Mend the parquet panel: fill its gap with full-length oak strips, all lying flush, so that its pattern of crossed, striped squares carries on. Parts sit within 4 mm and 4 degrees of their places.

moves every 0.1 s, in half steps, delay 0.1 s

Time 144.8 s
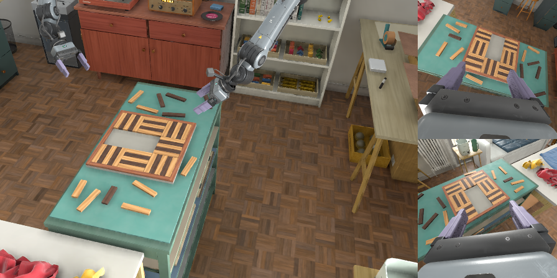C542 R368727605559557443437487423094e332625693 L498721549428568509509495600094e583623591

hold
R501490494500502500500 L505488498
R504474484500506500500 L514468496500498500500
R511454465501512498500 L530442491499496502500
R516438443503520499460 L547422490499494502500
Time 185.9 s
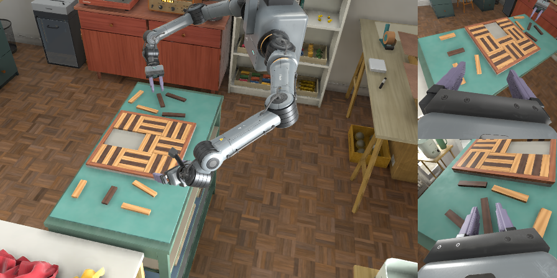C542 R445789663522556420404500473038e494718745 L473753488449557564578500563094e567685494

R501506514
R500502504
hold
hold
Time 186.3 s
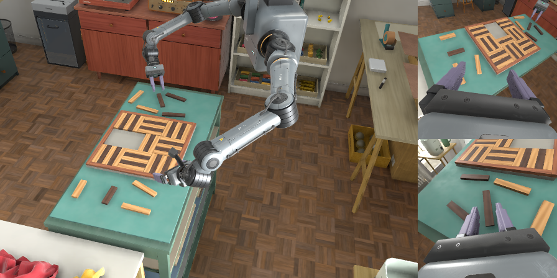C542 R445792669525556421405500470038e493716745 L473753488449557564578500563094e567685494

hold
R503508495
R505516491
R506526490500502500500e497502496
R505530491e497498496
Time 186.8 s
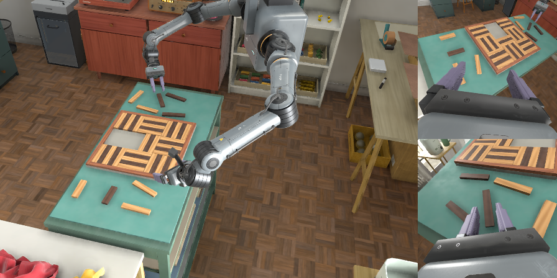C542 R446793668525556421405500470038e493717744 L473753488449557564578500563094e567685494

R503524495e496500495
R499518497e497502494
R498510499
R500504500
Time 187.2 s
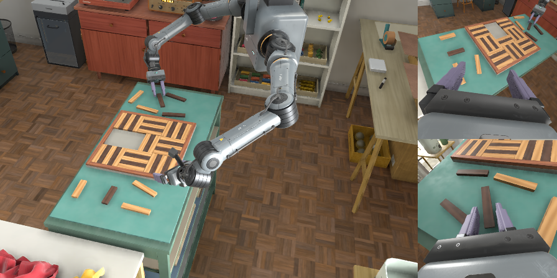C542 R446799666524556421404500471038e492717743 L473753488449557564578500563094e567685494

hold
R500500500500500500479
hold
hold
hold
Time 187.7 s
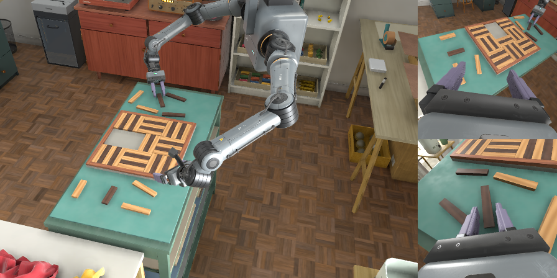C542 R446799666524556421404500471038e492717742 L473753488449557564578500563094e567685494

hold
hold
hold
hold
R500484500500500500494
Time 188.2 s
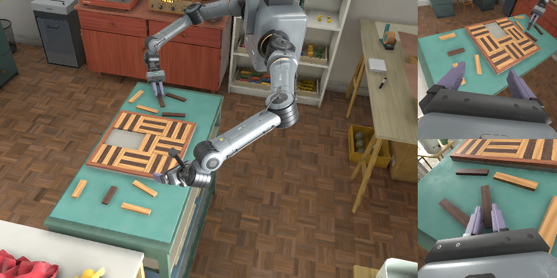C542 R446799666524556421404500471023e492717742 L473753488449557564578500563094e567685494

R500466500e502474522
R498448495500502500500
R497438485500504500500
R496444461500506500500
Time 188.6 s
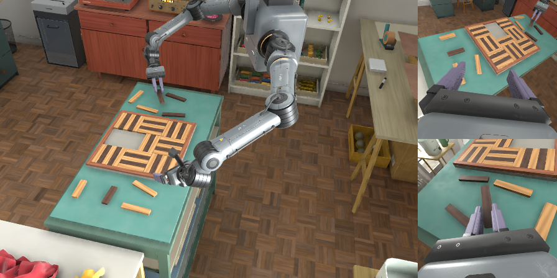C542 R446791665523556421404500472022e492713746 L473753488449557564578500563094e567685494

R493460439500510500500
R488480415502516501500
R485494400503518499500
R486498394503520499500
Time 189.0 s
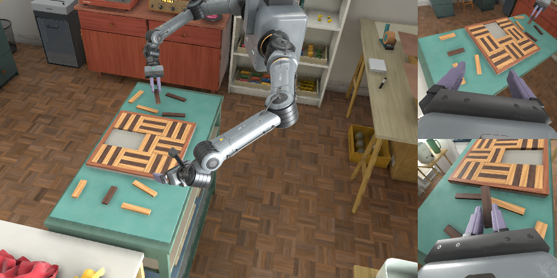C542 R444783650516558420402500481022e493713747 L473753488449557564578500563094e567685494

R485500391503520502500
R484500393503520502500
R484502393502520501500
R484504393502522501500
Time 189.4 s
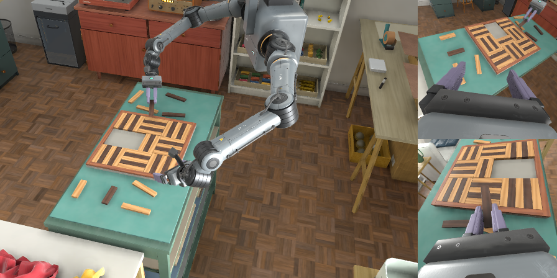C542 R441783629505559420400500494022e489719736 L473753488449557564578500563094e567685494

R484508393504522500500
R483516394504520500500
R485520395502520501500e495530410
R488522406502518501500e501530416
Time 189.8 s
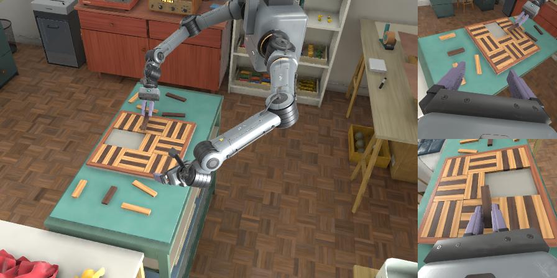C542 R437786602491561421401500511022e485724719 L473753488449557564578500563094e567685494

R490522423503516499500e502520426
R492518448503510499500
R494512469502506501500
R498506487
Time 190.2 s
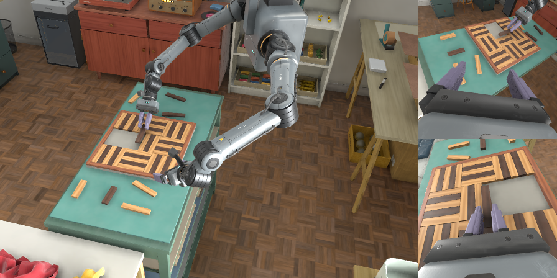C542 R435790587484563424402501521022e486729703 L473753488449557564578500563094e567685494

R499502497
hold
hold
hold
R497504489
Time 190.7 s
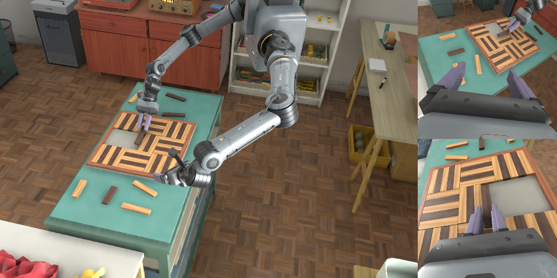C542 R435791586483563424402500522022e486729701 L473753488449557564578500563094e567685494

R494510478
R494512474
R496512479499502502500
R498510487
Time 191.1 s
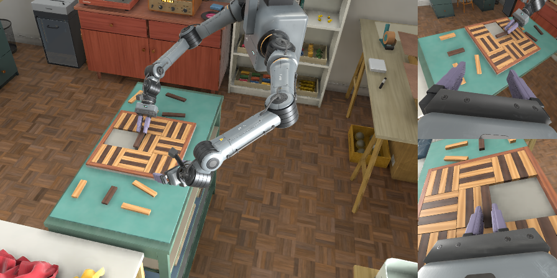C542 R434792582483563424402500522022e486729696 L473753488449557564578500563094e567685494

R499510493497500501500
R498508495
R501508498497500501500
R505504498
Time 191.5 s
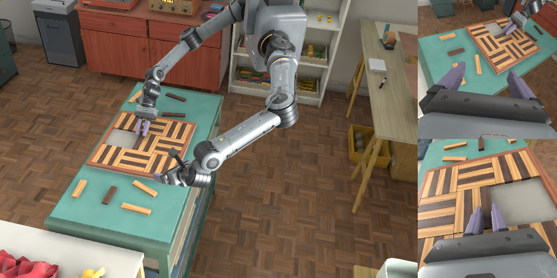C542 R433795580482561423403500522022e487730693 L473753488449557564578500563094e567685494

R507502499
hold
hold
R503500499498500499500
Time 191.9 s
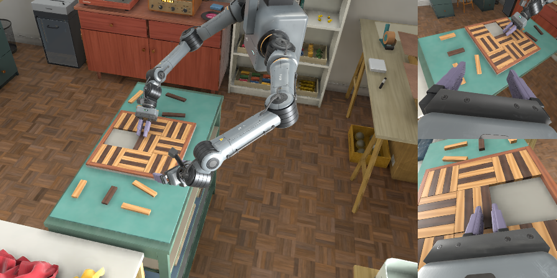C542 R434795580482561423403499523022e487731694 L473753488449557564578500563094e567685494

hold
R503500499500500500510
R503500499500500500507
hold
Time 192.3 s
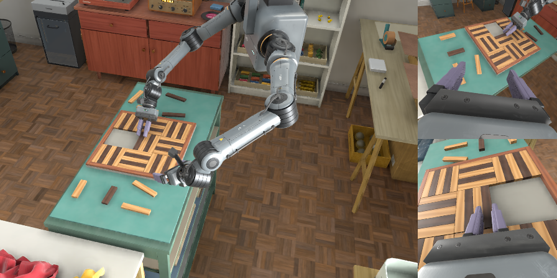C542 R434795580482560422403499523022e487731694 L473753488449557564578500563094e567685494

hold
hold
hold
hold
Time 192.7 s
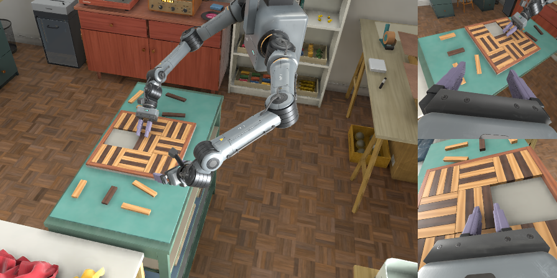C542 R434795580482560422403500523029e487731694 L473753488449557564578500563094e567685494

hold
hold
R498488503
R498474508
R495460525
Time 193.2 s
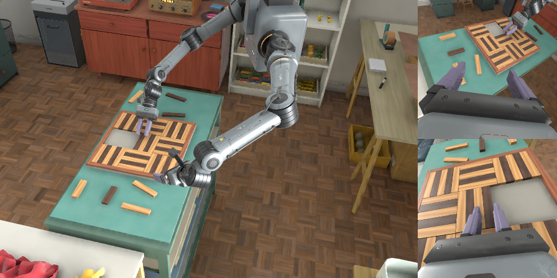C542 R434794580482560422403500523029e487731695 L473753488449557564578500563094e567685494

R492454544500502500509
R487458568498504499500
R485470585497504501500
R483486596497504501500
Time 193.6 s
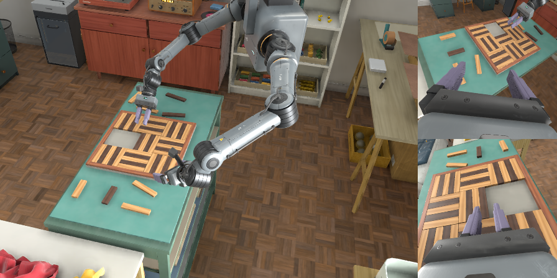C542 R432784592480560422403500525029e485728706 L473753488449557564578500563094e567685494

R484496599497504501500
R483500600497504501500
R481500599497504501500
R481500599498504499500
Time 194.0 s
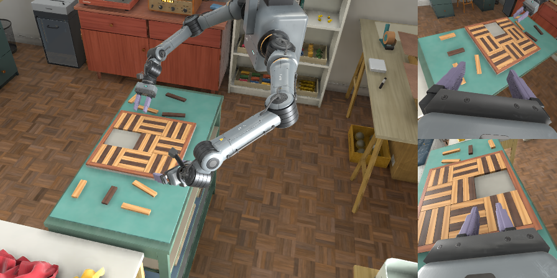C542 R429783612477558422404499528038e489727725 L473753488449557564578500563094e567685494

R481500599498504499500
R481500599497506501500
R483502600497506501500
R483506600497504501500
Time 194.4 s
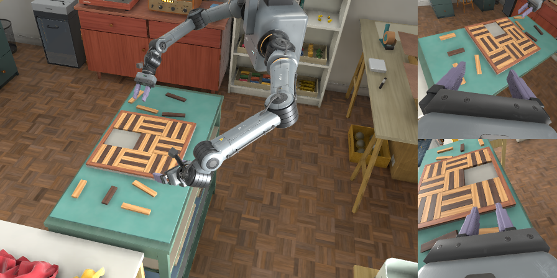C542 R424783637473557422405500532038e494724740 L473753488449557564578500563094e567685494

R481510599497504501500
R481518599497506501500
R482526598497506501500
R485528588497504501500
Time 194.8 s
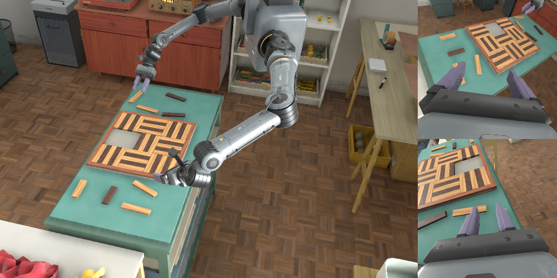C542 R420786659470555422407500536038e500721751 L473753488449557564578500563094e567685494

R486526575
R491522550500502500500
R493516528
R498508512500502500500
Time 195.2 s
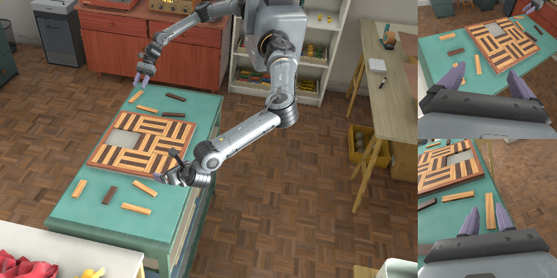C542 R417791673468554422407500538038e504720755 L473753488449557564578500563094e567685494

hold
R500500500
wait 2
R498508495500502500500
R499516490500504500500
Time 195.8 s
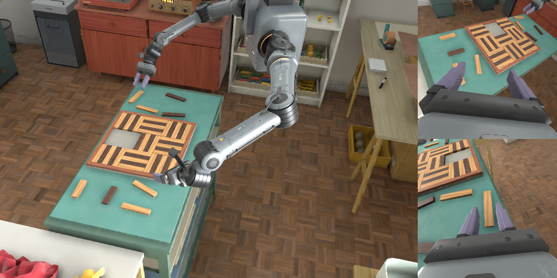C542 R417792674468554422408500538038e504721755 L473753488449557564578500563094e567685494

R498524487500504500500
R498530492500506500500
R498526495
R501518498
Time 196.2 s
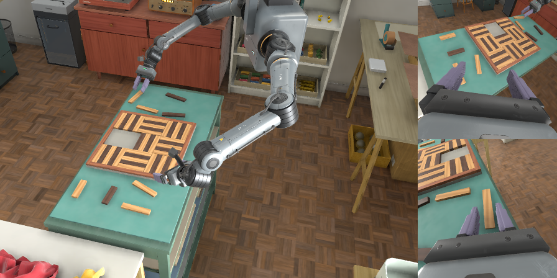C542 R417797672465554423409500541038e504724753 L473753488449557564578500563094e567685494

R499510502
hold
hold
R501500498500500500479
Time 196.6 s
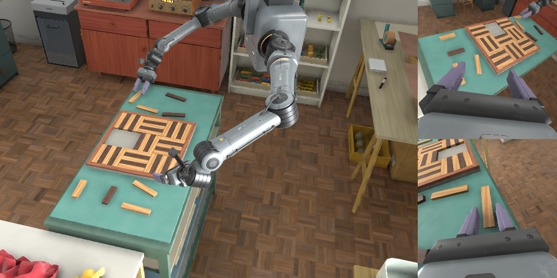C542 R417799672465554423409500542038e504725752 L473753488449557564578500563094e567685494

hold
hold
hold
hold
hold
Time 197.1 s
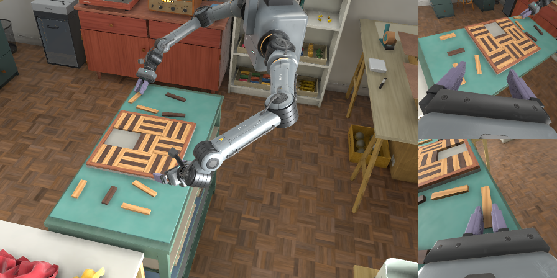C542 R417799672465554423409500542023e504725752 L473753488449557564578500563094e567685494

R500500500500500500494
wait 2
R500484500
R500466500
R500448496
R502438485500498500500
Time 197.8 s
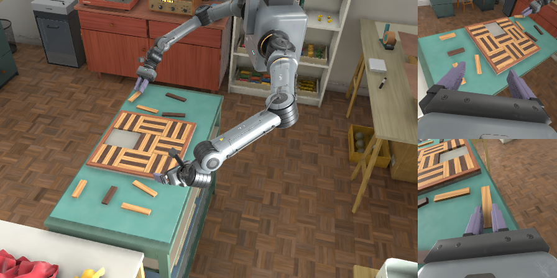C542 R417797672465554423409500542022e504723753 L473753488449557564578500563094e567685494

R503444465500496500500
R506460444501496498500
R510478421501494498500
R512492408503492499500
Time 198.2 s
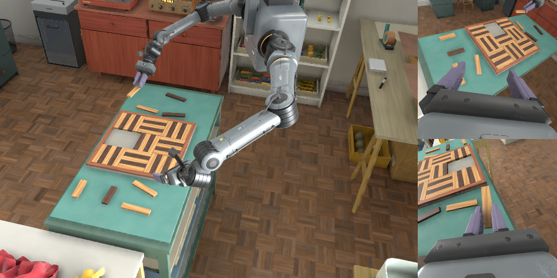C542 R418784664466554423408500540022e503720754 L473753489449557564578500563094e567685494

R513500402503492499500
R513500402503494499500
R515502403503494499500
R513500402503492499500
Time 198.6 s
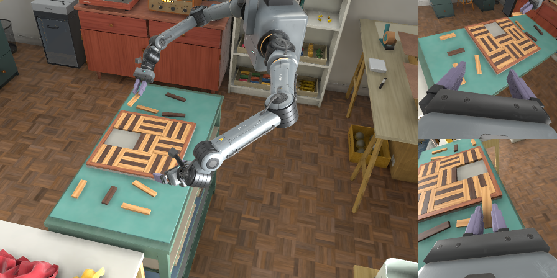C542 R421783643471556422406500535022e496723744 L473753488449557564578500563094e567685494

R513500402503492499500
R514500400503494499500e476516432
R513504402503494499500
R516510401503492499500
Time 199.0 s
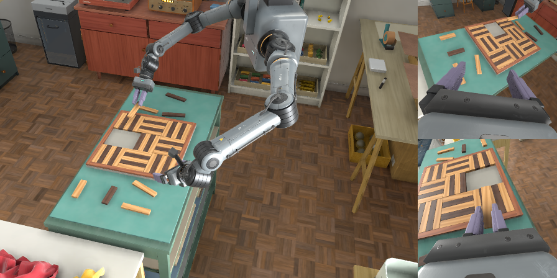C542 R424783621476558422404500530022e490726730 L473753488449557564578500563094e567685494

R515514403503492499500
R512518404502494501500
R511522415502494501500
R512522429503496499500
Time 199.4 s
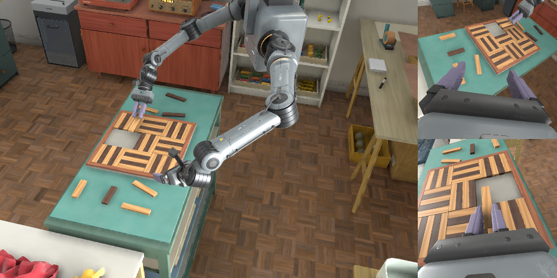C542 R427786600481559422403500524022e485727711 L473753488449557564578500563094e567685494

R507516451
R502510471500498500500
R501504489
hold
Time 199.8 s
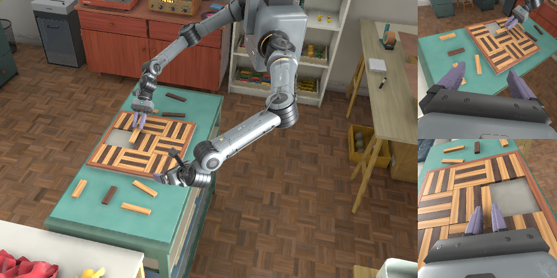C542 R428790588483560422402500522022e485728699 L473753488449557564578500563094e567685494

hold
hold
hold
R495506488
R493512476
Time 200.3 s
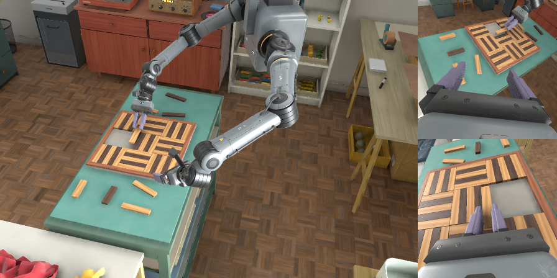C542 R429790587483560422402500521022e485728699 L473753488449557564578500563094e567685494

R494512474
R496512482
R498510487499500502500
R498508492497500501500
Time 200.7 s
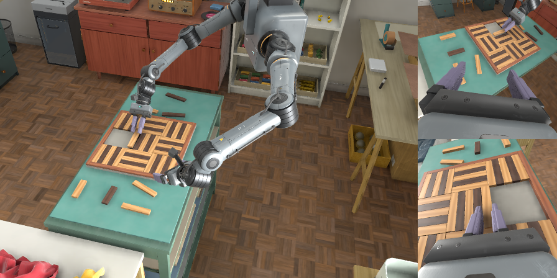C542 R427793583483560422402500521022e485727692 L473753488449557564578500563094e567685494

R500508496497500501500
R501508498497500501500
R505504498
R507502499
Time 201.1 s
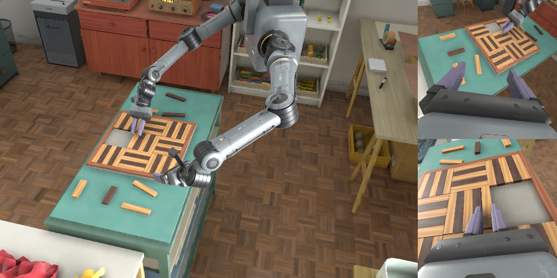C542 R427795582483559421402500521022e486728690 L473753488449557564578500563094e567685494

R505500498
hold
hold
R502500501498500499510
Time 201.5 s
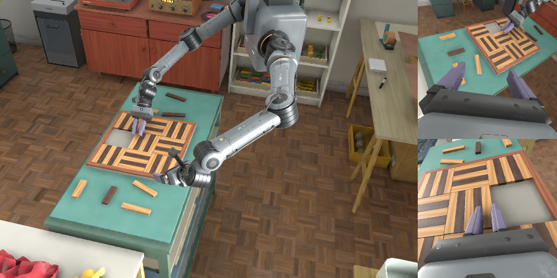C542 R428795581483558421402500521022e486729691 L473753488449557564578500563094e567685494

R502500501498500499507
hold
hold
hold
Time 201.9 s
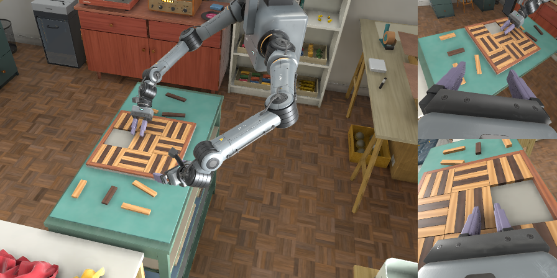C542 R428795581483558420402500521032e486729691 L473753488449557564578500563094e567685494

R500500500
hold
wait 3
R501482503 L497506498500496500500
R501460507 L489512496500492500500
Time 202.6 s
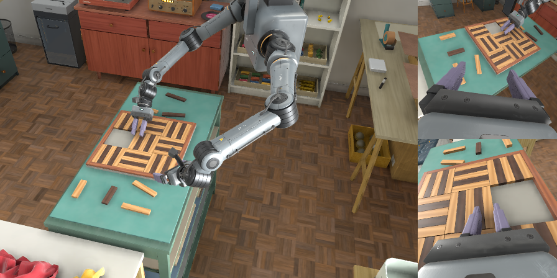C542 R428795581483558420402500521029e486729691 L473753488449557564578500563094e567685494

R500438525 L482526492502486501500
R502426545 L472536489502478501460
R505428569 L467546486502472501460
R509442587e504488596 L460552485501468503460
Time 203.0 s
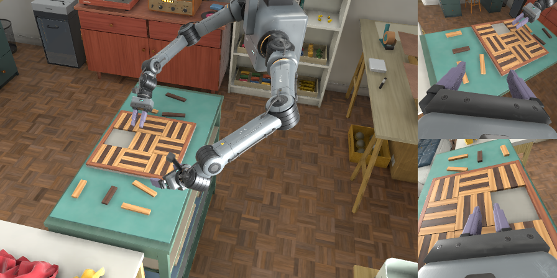C542 R429782587482558420402500522029e484726702 L469759486442557559571500570094e569687494

R507458598e513492596 L457558483501466503500
R508474601 L458562481501466503460
R508482601 L458568481501466503500
R508482601 L458572481501466503500
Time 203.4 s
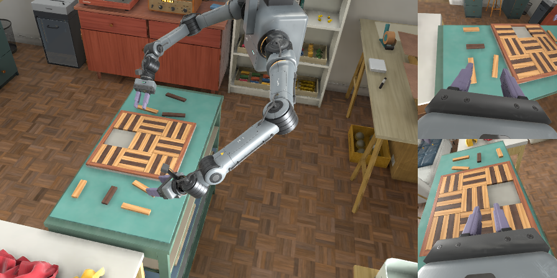C542 R430773608482558420402500522029e486723724 L460771483429555544552500585055e567693495

R508482601 L463568484501470503500
R508482601 L469560485501474503500
R508482601 L479546488499480502500
R508482601 L488530493499488502500
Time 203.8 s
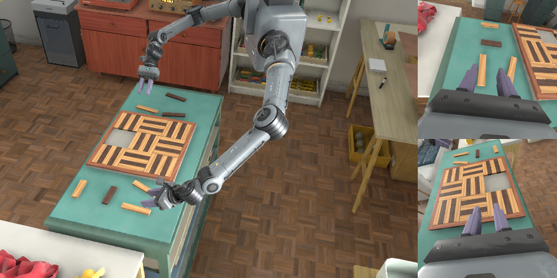C542 R432769627482558420402500522029e493719742 L453784480421554529534499594044e561702497

R508480601 L495514497499494502500
R509480599
R508482601
R508482601
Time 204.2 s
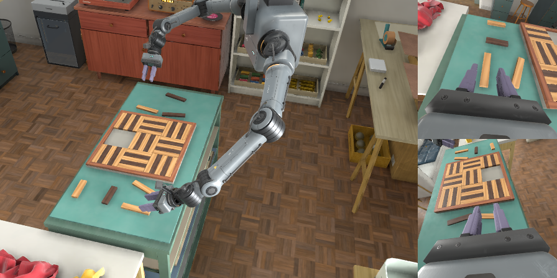C542 R434764653482558420402500522029e502713758 L450790479418553523527500596044e559705498

R508480601
R508480601
R508480601
R508482601
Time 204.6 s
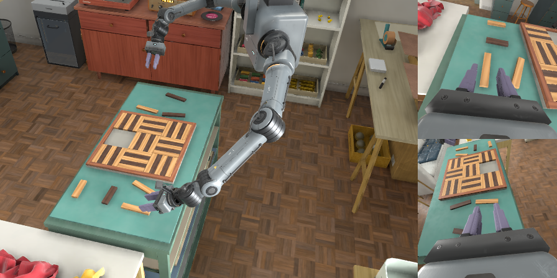C542 R436760675483558420402500521029e512705769 L450790479418553523527500596044e559705498

R507482602
R507482598
R506482588
R507486575
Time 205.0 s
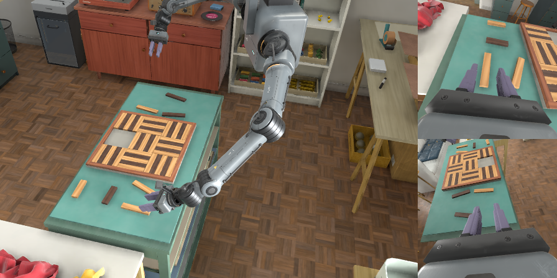C542 R438755698483558420402500521029e522697776 L450790479418553523527500596044e559705498

R504490550
R502494529
R500498512
R500500504499500502500
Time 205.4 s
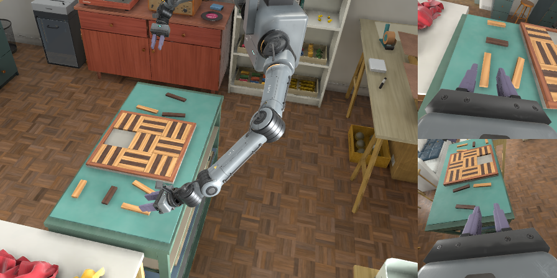C542 R439753710483558420402500521029e526694779 L450790479418553523527500596044e559705498

hold
L500500500
L498502499
L492508502
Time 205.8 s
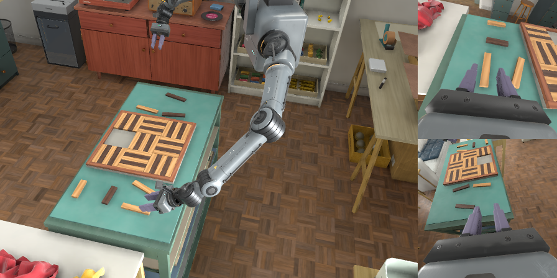C542 R439753710482557420402500521029e526693779 L450790479418553523527500596044e559705498

L488520505
R500500500 L486532508
L487538507
L494534503
